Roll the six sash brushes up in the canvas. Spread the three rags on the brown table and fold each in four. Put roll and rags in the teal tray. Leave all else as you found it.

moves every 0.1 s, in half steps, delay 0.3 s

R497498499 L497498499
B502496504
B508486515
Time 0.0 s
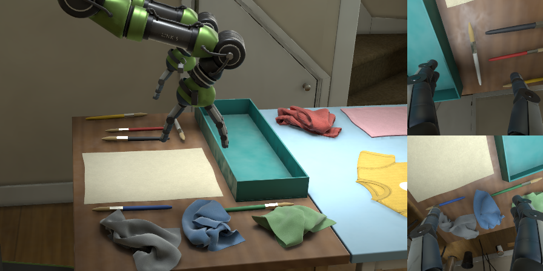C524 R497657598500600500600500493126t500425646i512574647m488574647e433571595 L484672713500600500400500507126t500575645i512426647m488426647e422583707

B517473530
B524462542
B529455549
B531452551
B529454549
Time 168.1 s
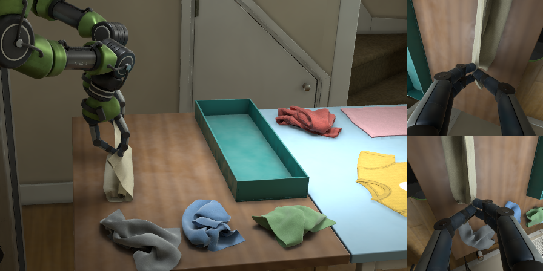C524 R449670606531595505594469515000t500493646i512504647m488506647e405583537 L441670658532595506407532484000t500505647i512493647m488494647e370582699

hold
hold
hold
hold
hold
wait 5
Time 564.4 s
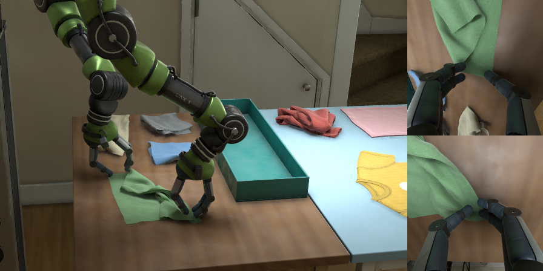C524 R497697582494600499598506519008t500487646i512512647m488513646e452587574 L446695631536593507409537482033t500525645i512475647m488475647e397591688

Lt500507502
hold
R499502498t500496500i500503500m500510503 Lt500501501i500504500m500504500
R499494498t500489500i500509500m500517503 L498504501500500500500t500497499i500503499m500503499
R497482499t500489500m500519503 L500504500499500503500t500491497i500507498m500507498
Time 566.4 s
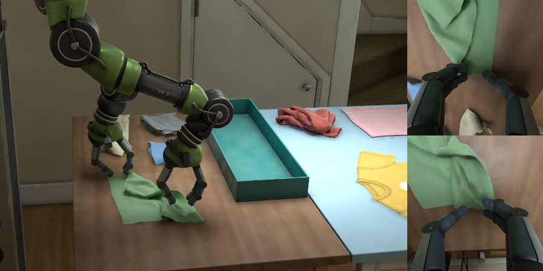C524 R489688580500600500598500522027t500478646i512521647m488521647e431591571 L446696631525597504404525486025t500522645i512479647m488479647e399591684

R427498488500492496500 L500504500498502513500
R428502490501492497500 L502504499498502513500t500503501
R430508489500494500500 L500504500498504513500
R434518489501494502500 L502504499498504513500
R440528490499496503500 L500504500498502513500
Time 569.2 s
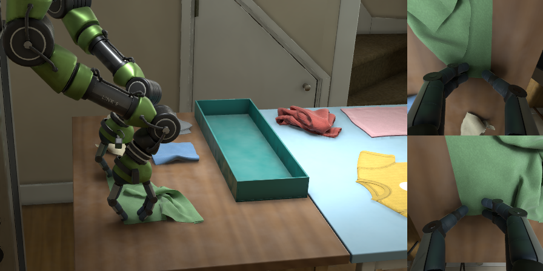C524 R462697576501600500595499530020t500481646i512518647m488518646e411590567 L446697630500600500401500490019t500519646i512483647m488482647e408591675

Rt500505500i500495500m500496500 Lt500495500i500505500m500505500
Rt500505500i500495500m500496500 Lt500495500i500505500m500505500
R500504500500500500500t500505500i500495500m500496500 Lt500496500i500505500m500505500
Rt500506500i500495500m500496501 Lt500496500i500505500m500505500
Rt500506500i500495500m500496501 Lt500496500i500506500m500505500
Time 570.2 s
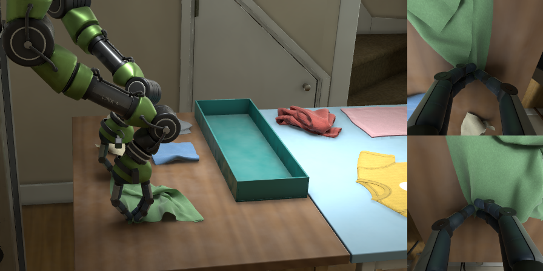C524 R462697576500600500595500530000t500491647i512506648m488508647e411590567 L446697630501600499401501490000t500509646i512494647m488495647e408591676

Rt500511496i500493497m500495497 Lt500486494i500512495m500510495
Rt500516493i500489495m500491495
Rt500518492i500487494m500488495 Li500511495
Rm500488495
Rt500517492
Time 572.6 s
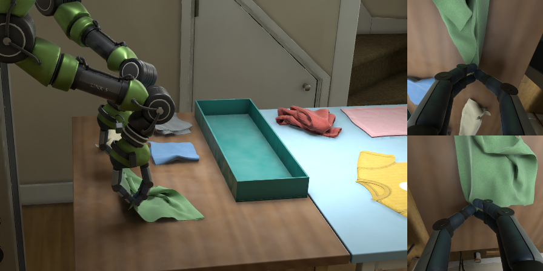C524 R463685576509600503595491528000t500492646i512504647m488504647e402588565 L448685631510599502402510482000t500507645i512495647m488495646e400591682

hold
hold
hold
hold
R504480503501502493500 L504480503502500495500
R509460504504502486500 L511460503502498487500
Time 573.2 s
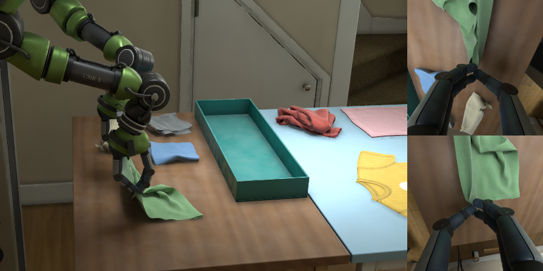C524 R465679576515599504595485527000t500492646i512504647m488504647e396586564 L450679631516599504403516480000t500507645i512495647m488495646e397591685

R514446504505502484500 L516446505504498482500
R514444504505502481500 L518444504504498482500
R514444504505502481500 L519444505504498482500
R516444505505504481500 L522444506505498481500
R516446505505504481500 L522446506504498479500
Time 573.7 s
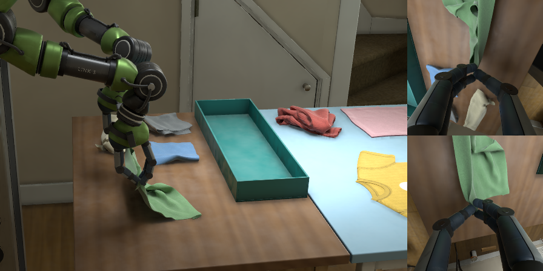C524 R467671577524597506594476526000t500492646i512504647m488504647e390584563 L453671632524597505405525479000t500507645i512495647m488495646e394590688

R519446505505504481500 L522446506504500479500
R516446505504502479500 L524446505504500479500
R519444505504502479500 L524446505505500481500
R519446505504502479500 L524446505505500481500
R522446506504502479500 L525448507505502481500
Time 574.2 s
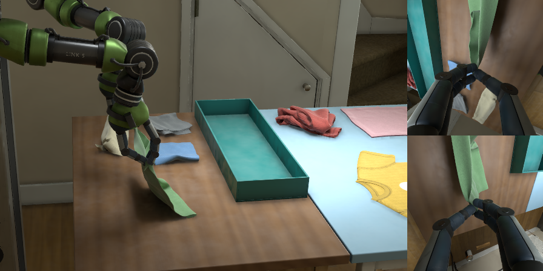C524 R471659578538592509589461522000t500492646i512505647m488504647e383581562 L458658633539592508411540479000t500507645i512495647m488495646e391589692

R519446505505502481500 L526448506504502479500
R519446505505504481500 L526448506504502479500
R522448506505504481500 L526448506505502481500
R522448506504504479500 L527448508504502482500
R522446506503502480500 L527448508504502482500
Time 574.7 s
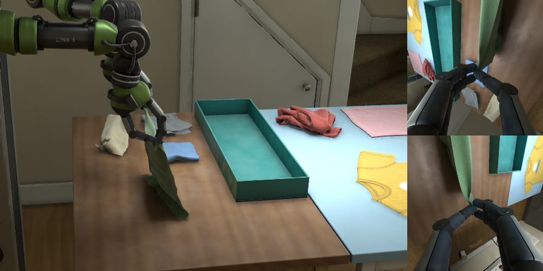C524 R476647579550586511583448519000t500492646i512505647m488504647e379579561 L464648634551585511417552482000t500507645i512495647m488495646e390589693

R522448506504502482500 L527450508504502482500
R519456505503502485500 L522458506505502484500
R514468504503502489500 L516466505503502489500
R508482502
R503492501501500497500 L505490502501500497500
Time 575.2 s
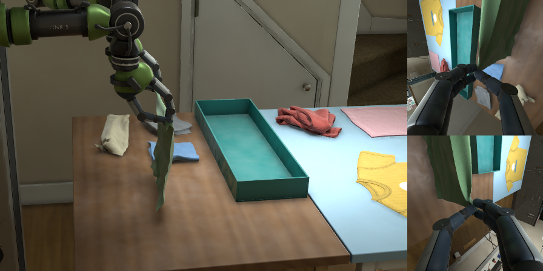C524 R481635581563576512575435515000t500492646i512505647m488504647e375576560 L470635636563576512425565485000t500507645i512495647m488495646e390589694

hold
L500500500
hold
hold
hold
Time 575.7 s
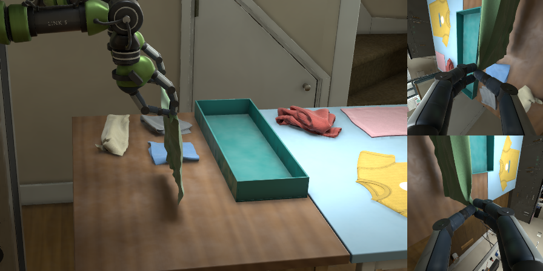C524 R483632581565575513573433515000t500492646i512505647m488504647e374576560 L472632636565575513427567486000t500507645i512495647m488495646e390589694

hold
hold
hold
hold
hold
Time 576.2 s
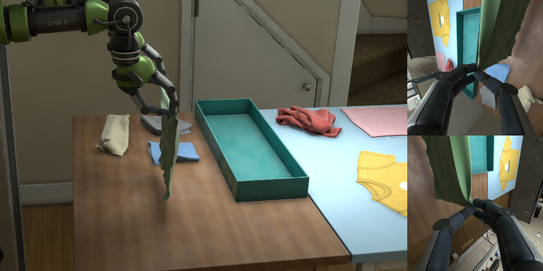C524 R482632581566574513573433515000t500492646i512505647m488504647e374576560 L472632636565575513427567486000t500507645i512495647m488495646e390589694

hold
hold
hold
hold
hold
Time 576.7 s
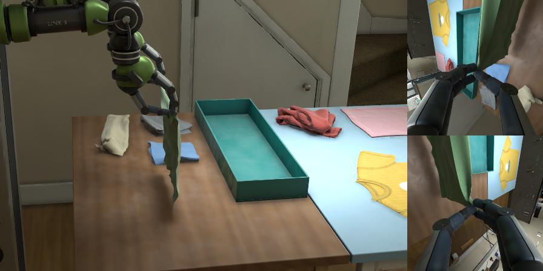C524 R482632581565574513573433515000t500492646i512505647m488504647e374576560 L472632636565575513427567486000t500507645i512495647m488495646e390589694

hold
hold
hold
hold
hold
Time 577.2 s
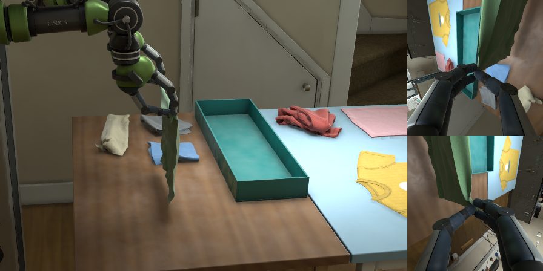C524 R482632581566574513573433515000t500492646i512505647m488504647e374576560 L472632636565575513427567486000t500507645i512495647m488495646e390589694

hold
hold
hold
hold
hold
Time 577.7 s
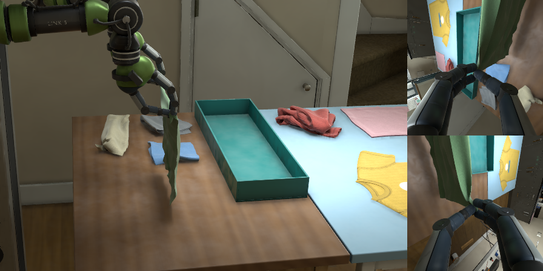C524 R482632581566574513573433515000t500492646i512505647m488504647e374576560 L472632636565575513427567486000t500507645i512495647m488495646e390589694

R490500499 L490500499
R477500497499500503500 L477500497499500503500
R460500495499500507500 L460500495498500505500
R448500493499500510500 L448500493498500508500
R442502491499500510500 L442502491499500510500
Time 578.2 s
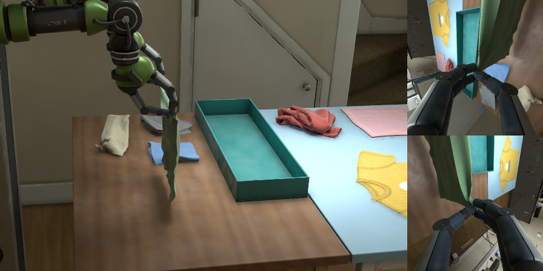C524 R481632581565575513573434515000t500492646i512505647m488504647e373575559 L470633636565575513427566486000t500507645i512495647m488495646e390589695

R440504490499500510500 L440502490497500511500
R440504490499500510500 L440504490498500513500
R440504490497500511500 L440504490498500513500
R442506491497500511500 L442508491498500513500
R442508491497500511500 L442510491497500511500
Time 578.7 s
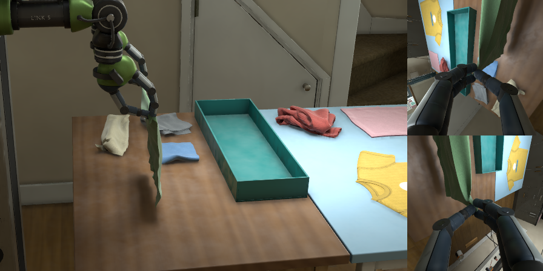C524 R468633579559580512578439515000t500492646i512505647m488504647e365569557 L458633634560580511422561485000t500507645i512495647m488495646e389587701

R442512491498500513500 L442512491497500511500
R442514491498500513500 L442514491498500513500
R445522492498500513500 L445520492498500513500
R449528492498500513500 L450526494498500513500
R465530495499500510500 L466530496497500511500
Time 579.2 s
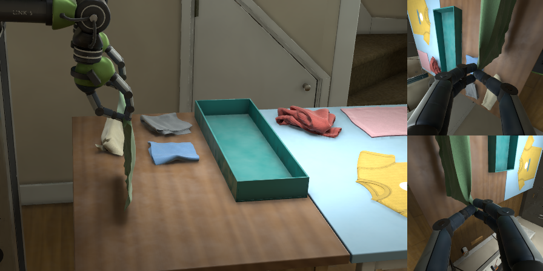C524 R456635577553584510583446516000t500492646i512505647m488504646e360563553 L445635632553584510418554484000t500507645i512495647m488495646e390586705

R480528497498500508500 L480530497498500508500
R496526500 L495526498498500505500
R505522502499500503500 L504524500498500505500
R513526502498500505500 L515526503498500505500
R520528503498500505500 L521530504498500505500
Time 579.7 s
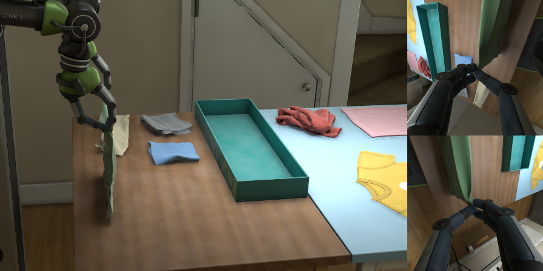C524 R448641575546588509587453517000t500492646i512505647m488504646e358559549 L437641631547588509414547483000t500507645i512495647m488495646e392586708

R524532505499500507500 L524532505498500505500
R526532506499500507500 L524532505498500505500
R526534506499500507500 L526532506499500507500
R526532506498500508500 L526532506499500507500
R528530505 L528530505499500507500
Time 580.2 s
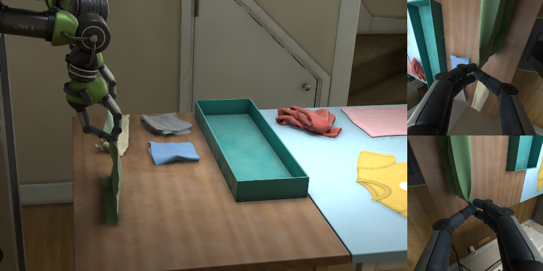C524 R452648576542590508589457517000t500492646i512505647m488504646e364566553 L441648632542590508412543482000t500507645i512495647m488495646e389586704

R528530505498500505500 L528530505498500505500
R528530505499500507500 L528530505498500505500
R529530507498500508500 L528530505497500506500
R529530507498500508500 L529530507498500508500
R529530507 L529530507499500507500
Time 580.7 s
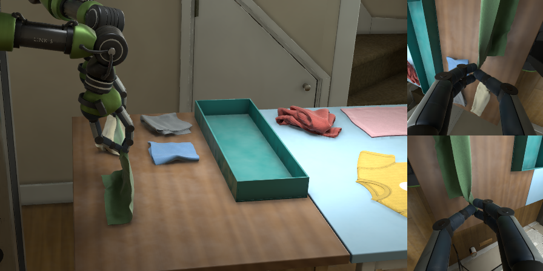C524 R457655577538592508591462518000t500492646i512505647m488504646e372574557 L447655633538592508409538482000t500507645i512495647m488495646e388588699

R528528505499500507500 L529528507499502507500
R528528505499500507500 L528528505498500505500
R529528507499500507500 L529528507498500505500
R529528507498500505500 L529528507498500505500
R525524504498500505500 L524524505
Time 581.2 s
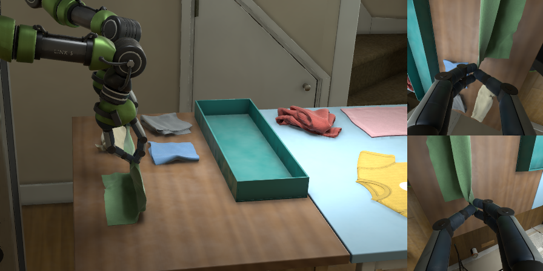C524 R464662578532594507593467518000t500492646i512505647m488504646e382580560 L453662634532595506407533482000t500507645i512495647m488495646e390589692

R518518504 L518518504500500504500
R510510501499500503500
hold
L500500500
R498498501
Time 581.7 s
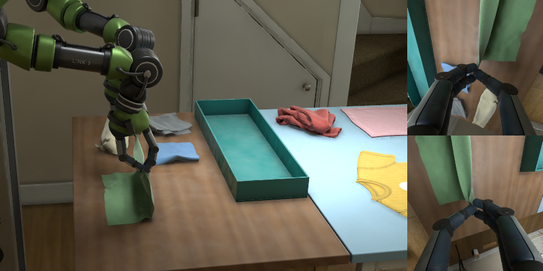C524 R469667579529596506594470518000t500492646i512505647m488504646e388583561 L458667635529596506406529482000t500507645i512495647m488495646e393590688

hold
hold
hold
R505506502 L505504502
R511510503499500503500 L511510503499500503500
R519518505498500505500 L519518505498500505500
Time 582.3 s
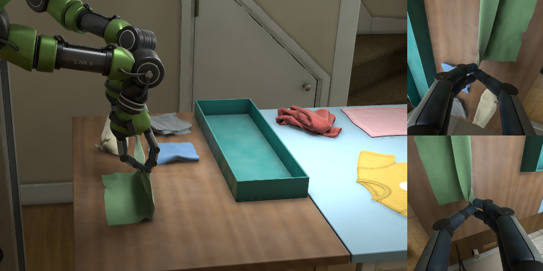C524 R469667580529596506594471518000t500492646i512505647m488504646e389584561 L458667635528596506406529482000t500507645i512495647m488495646e393590687

R526524506498500508500 L526524506499500507500
R532528507498500508500 L531528506498500508500
R533528506499500507500 L531528506498500508500
R531528506499500507500 L532528507498500508500
R529528507498500508500 L530528508499500507500
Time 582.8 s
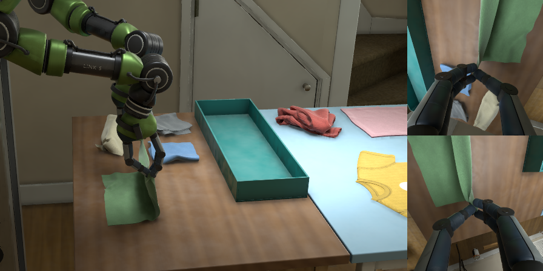C524 R474671581525597505595475519000t500492646i512505647m488504646e397587563 L463672636525597505405525482000t500507645i512495647m488495646e397591683

R529528507498500508500 L529528507499500507500
R530528508498500508500 L529528507499500507500
R532528507499500507500 L529528507498500508500
R532526507498500508500 L532526507498500508500
R531526506498500508500 L532526507498500508500
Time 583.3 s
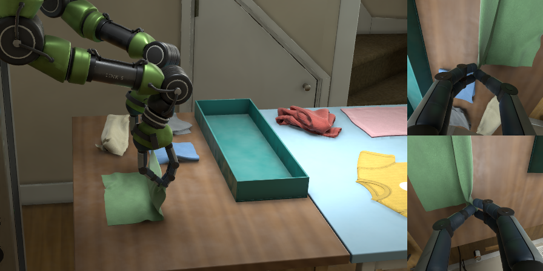C524 R481678582519598503596481519000t500492646i512505647m488504646e408590566 L470678637518598504404519481000t500506645i512495647m488495646e405591678

R529526507498500508500 L530528508499500507500
R529528507500500509500 L529528507499500507500
R529528507500500509500 L529528507499500507500
R531528506498500508500 L529526507498500508500
R532526507498500508500 L530526508498500508500
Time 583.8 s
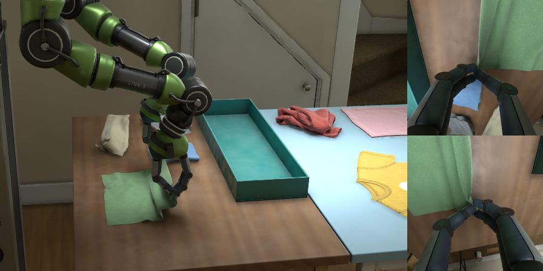C524 R488685583512599502597488519000t500492646i512505647m488504646e421591569 L477685639512599502403512481000t500506645i512495647m488495646e416591673

R530526508498500508500 L532526507498500508500
R530526508498500508500 L532528507499500507500
R529526507498500508500 L532526507499500507500
R531526506498500508500 L531526506498500508500
R526520506499500507500 L526520506498500508500
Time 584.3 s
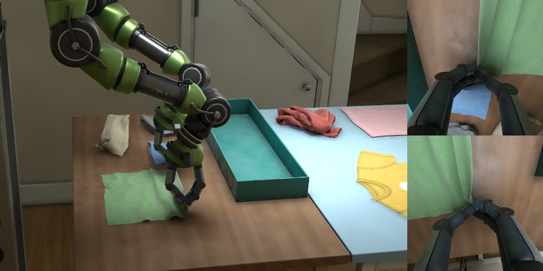C524 R495691585505600501598494519000t500492646i512505647m488504646e436591572 L484691641505600501402506481000t500506645i512495647m488495646e430587669

R521514504498500505500 L519514505499500507500
R511506503
hold
L498498501
hold
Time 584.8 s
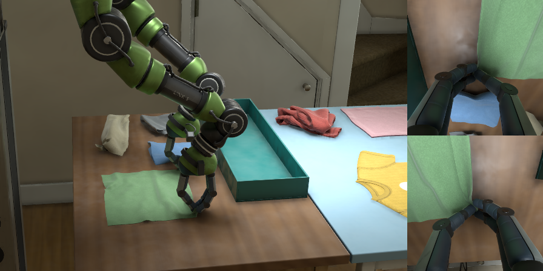C524 R501696586500600500598500519000t500492646i512504647m488504646e450588575 L490696642500600500402500481000t500506645i512495647m488495646e448580664

hold
hold
R500500500502500499500 L498498501501500497500
R500500500503500496500t500508495i500495496m500497497 L498498501500500496500t500494496i500504497m500503497
R500498500502500495500t500495498i500508498m500509499 L498498501501500493500t500507499i500492499m500492499
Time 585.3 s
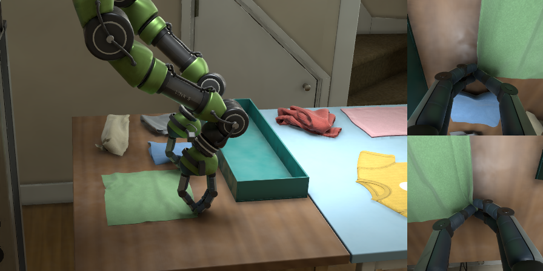C524 R500696586500600500598500519000t500492646i512504647m488504646e450588575 L490696642500600500402500481000t500506645i512495647m488495646e449579664

R498498501501500493500t500486499i500516499m500516500 L500498500501500493500t500516501i500484500m500484500
R498498501501500493500t500483501i500517501m500517501 L498500501501500493500t500517502i500483501m500484501
R499500503501500493500t500489501i500512501m500511501 L501500502501500493500t500511501i500489501
R503500501502500492500 L501500502502500492500
R501500502501500493500i500501500 Lt500501500m500499500
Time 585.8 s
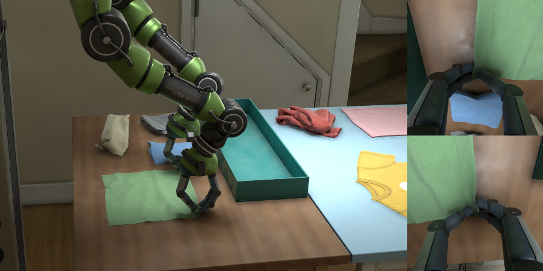C524 R501696586504600501598496519019t500481645i512517646m488517646e447589574 L490696642504600501402504481019t500519645i512482646m488482646e444582665

R500500500502500495500 L500498500502500495500
R498498501
hold
hold
hold
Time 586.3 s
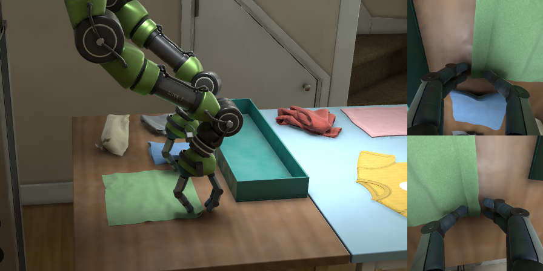C524 R502696586508600502598491519028t500477645i512522647m488522647e445589574 L491696642508600502402509481028t500523645i512478647m488478647e440584666

hold
hold
hold
L497498502
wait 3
R498498501500500496500 L499500498500500496500
R500500500501500493500 L499500498501500493500
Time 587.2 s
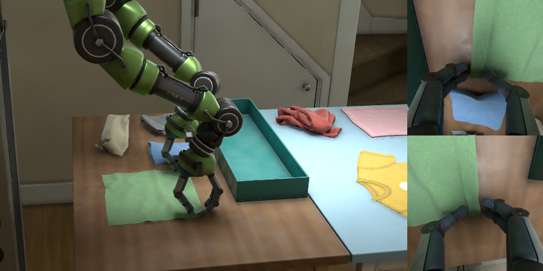C524 R501696586509600502598491519028t500477645i512522647m488522647e444589574 L490696642509600502402509481028t500523645i512478647m488478647e440584666

R503500501501500493500 L503500501501500493500
R507500501502500495500 L508500502502500495500
R511498503 L512500505
R514498504501500497500 L515500503501500497500
R515498503500500496500 L514498504500500496500
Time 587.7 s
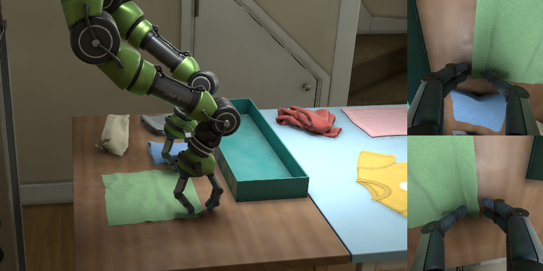C524 R502696586512599502597487519028t500477645i512522647m488522647e443590573 L491696642512599502403512481028t500523645i512478647m488478647e438585666

R515498503 L515498503502500495500
R514498504502500495500 L512498505
R514498504 L514498504501500497500
R514498504 L514498504500500496500
R514498504501500497500 L514498504
